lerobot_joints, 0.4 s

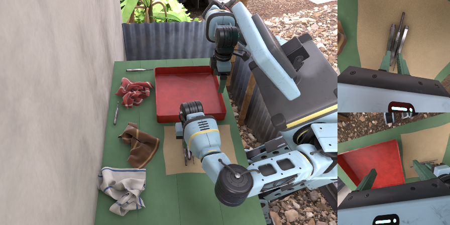R joints 153 36 -80 122 -56 100 -89, 354 -125 221, 0 0 -100, 0 100 0, 100. L joints 128 23 -90 102 93 -90 -11, 488 58 36, 0 -1 -100, -100 1 0, 19. Torso joints 287. Base. Camera 611 736 974, -4 -68 -73, -100 6 0
{"right_j1.pos": 152.8, "right_j2.pos": 36.5, "right_j3.pos": -79.8, "right_j4.pos": 122.0, "right_j5.pos": -56.0, "right_j6.pos": 99.6, "right_j7.pos": -89.5, "right_grip.pos": 91, "left_j1.pos": 127.7, "left_j2.pos": 23.0, "left_j3.pos": -89.9, "left_j4.pos": 102.1, "left_j5.pos": 93.3, "left_j6.pos": -90.4, "left_j7.pos": -11.2, "left_grip.pos": 17, "t1.pos": 286.9, "forward.pos": 0.0, "left.pos": 0.0, "turn_left.pos": 0.0}

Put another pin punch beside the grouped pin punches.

{"right_j1.pos": 149.3, "right_j2.pos": 44.2, "right_j3.pos": -80.3, "right_j4.pos": 119.5, "right_j5.pos": -60.7, "right_j6.pos": 103.5, "right_j7.pos": -99.6, "right_grip.pos": 84, "left_j1.pos": 129.6, "left_j2.pos": 25.1, "left_j3.pos": -87.9, "left_j4.pos": 103.7, "left_j5.pos": 95.6, "left_j6.pos": -92.7, "left_j7.pos": -11.5, "left_grip.pos": 23, "t1.pos": 286.7, "forward.pos": 0.0, "left.pos": 0.0, "turn_left.pos": 0.0}
